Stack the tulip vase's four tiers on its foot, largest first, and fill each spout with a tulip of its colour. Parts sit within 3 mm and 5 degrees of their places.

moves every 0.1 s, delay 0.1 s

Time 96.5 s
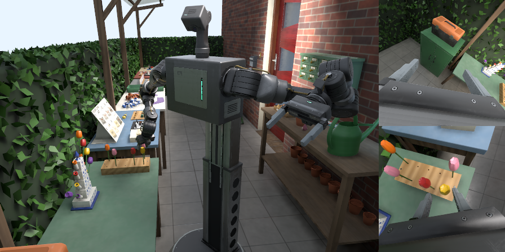C521 R419680619466582546581501559050e428594659 L565571409425554461448490585110e648568478

R494528513
R495519508
R498509503
R499502501
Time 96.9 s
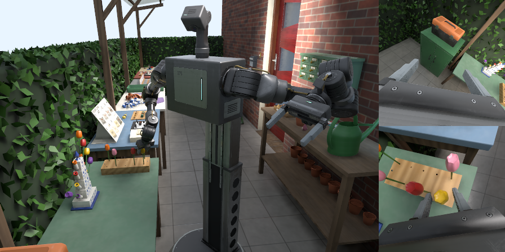C521 R417689623467583546582501558050e433597659 L565571409425554461448490585110e648568478

hold
hold
R500500500500500500460
R500500500500500500460
R500500500500500500460
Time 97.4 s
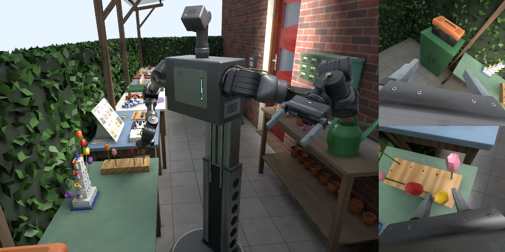C521 R417689623467583546582501558041e433597659 L565571409425554461448490585110e648568478

R500500500500500500466
R500498500
R500486499
R500471499
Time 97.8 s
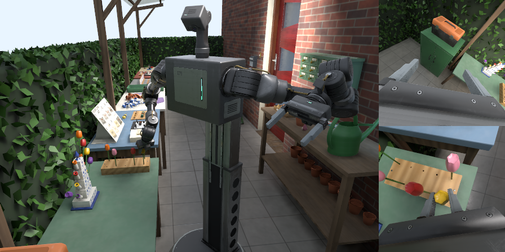C521 R417689623467583546582501558029e433597659 L565571409425554461448490585110e648568478

R499459498500499500500e485475507
R496456495501498500500e479474505
R489464487502493499500
R482476478504487498500
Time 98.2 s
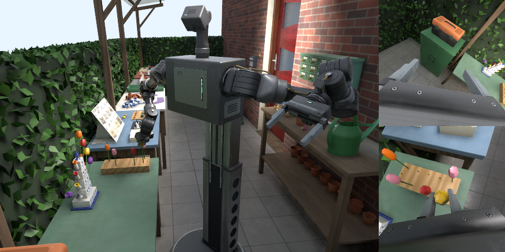C521 R417674622466583545580500559029e428589662 L565571409425554461448490585110e648568478

R477487469505482498500
R475493465505481498500
R476495462505481497500
R477496462505481496500
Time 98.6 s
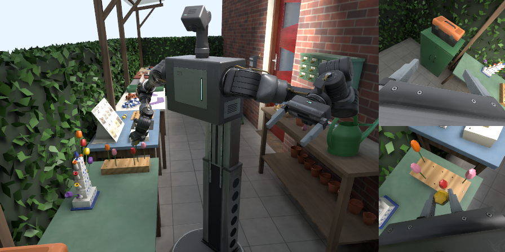C521 R408668609459581542564493576029e424592658 L565571409425554461448490585110e648568478

R478496460506480496500
R479497458506480497500
R480497456506480497500
R481497455506481497500
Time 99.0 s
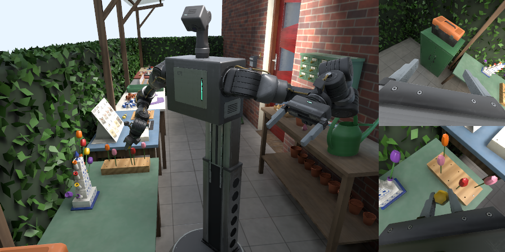C521 R400667593452580537541484590029e423603650 L565571409425554461448490585110e648568478

R482498454506481496500
R484498452507481496500
R485498451507481496500
R485498448507481496500
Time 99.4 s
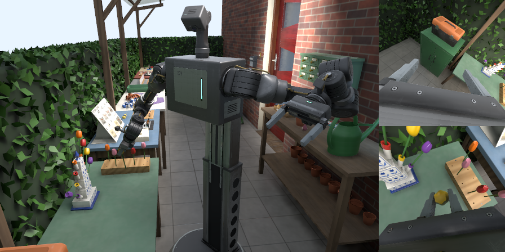C521 R394666575447579531516473595029e421615637 L565571409425554461448490585110e648568478

R486499447507481496500
R486499446507481496500
R485498445508482495500
R482496445508482495500
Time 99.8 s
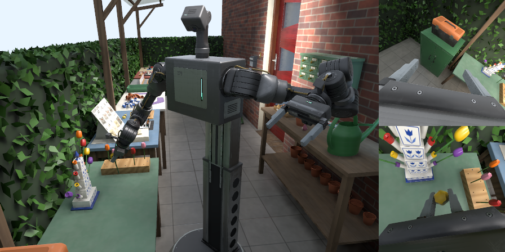C521 R388666553444579525490463592029e419624620 L565571409425554461448490585110e648568478

R479495444507483495500
R475493445507484496500
R472492447507486495500
R469490450507488495500
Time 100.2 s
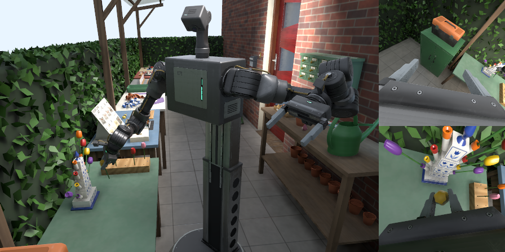C521 R380663531444580522467455583029e417630599 L565571409425554461448490585110e648568478

R466489452506489495500
R464487455506491496500
R461486458505493496500
R460486461505494497500
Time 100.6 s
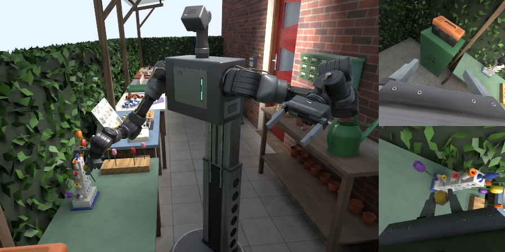C521 R367659512446582522453450573029e414629577 L565571409425554461448490585110e648568478

R459486466504495497500
R461489472504497497500
R471497484502498498500
R481504495501499499500
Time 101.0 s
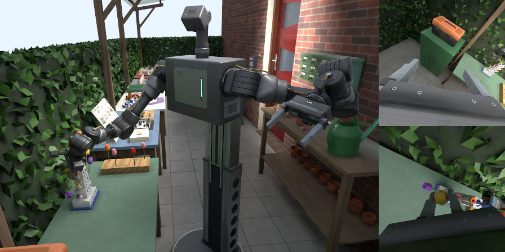C521 R352654499449583524447448566029e407620559 L565571409425554461448490585110e648568478

R491506503
hold
hold
hold
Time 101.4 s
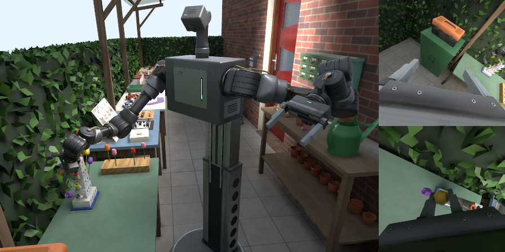C521 R349656499449583524446448566029e405618557 L565571409425554461448490585110e648568478

hold
R500503502501500500500
R500505505
R500507506
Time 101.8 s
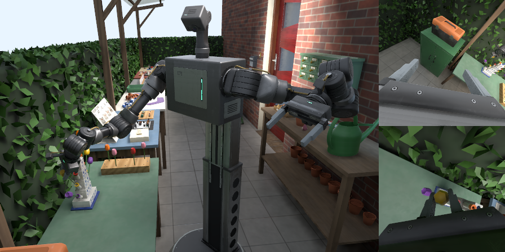C521 R349656499449582525446447565029e405618557 L565571409425554461448490585110e648568478

R500507506
R500509506
R500510508
R500512509
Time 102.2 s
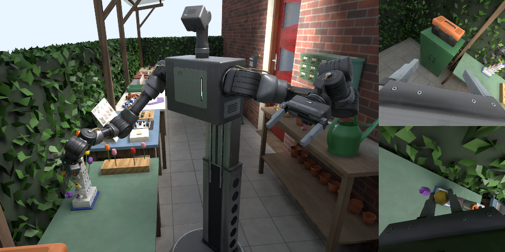C521 R349659501449582525446447565029e405619559 L565571409425554461448490585110e648568478

R499513511
R499514511
R500514511
R500509507
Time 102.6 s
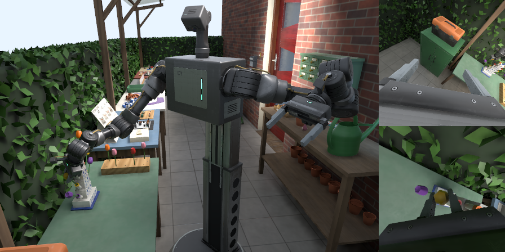C521 R348665505449582525446447565029e406620563 L565571409425554461448490585110e648568478

hold
hold
hold
R500500500500500500521
hold
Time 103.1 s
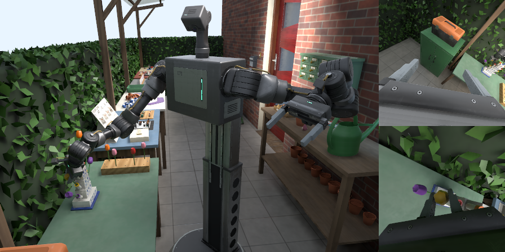C521 R348666507449582525446447565029e406621564 L565571409425554461448490585110e648568478

hold
hold
hold
hold
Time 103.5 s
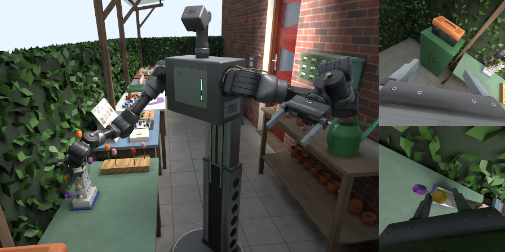C521 R348666507449582525446447565050e406621564 L565571409425554461448490585110e648568478

R504494498
R510483495
R517476494
R520477498499502501500
R521489509498504502500
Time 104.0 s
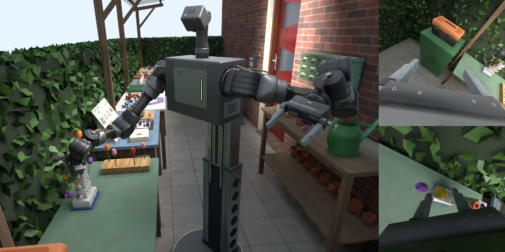C521 R352661505449583524446447565050e407622563 L565571409425554461448490585110e648568478

R522504523496507504500e508512530
R523516537494510505500e509514545
R525521546493512506500
R525521550493513506500
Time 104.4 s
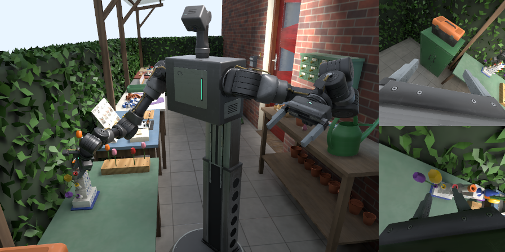C521 R360660513447581524454449572050e410626573 L565571409425554461448490585110e648568478

R525518551493514506500
R525515552493515507500
R526512552492516507500
R525510552492516507500
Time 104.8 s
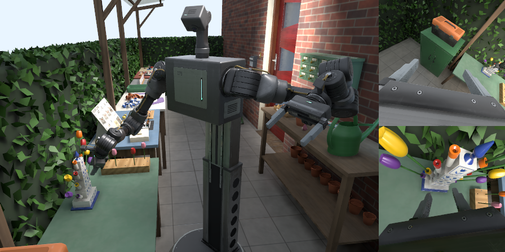C521 R370668533445579526473454585050e414629595 L565571409425554461448490585110e648568478

R525509554492517506500
R525507555493517506500e503483549
R525505554493518506500
R525504554492518507500
